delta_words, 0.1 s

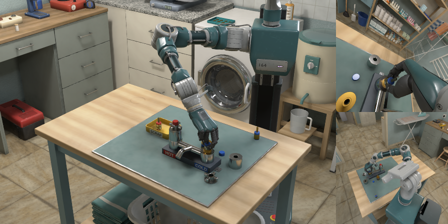R 136 894 1434, 1 100 0, 63 0 -78, 16, tips 16 31 124, 23 62 125, 6 62 125, -10 42 56, -22 42 51. Base. Camera 1001, -1 47 88, 100 1 0

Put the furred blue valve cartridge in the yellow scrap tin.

R up 22 away 1 cw 1 close 15t501508498i499495499m500496498r500499501l500500500
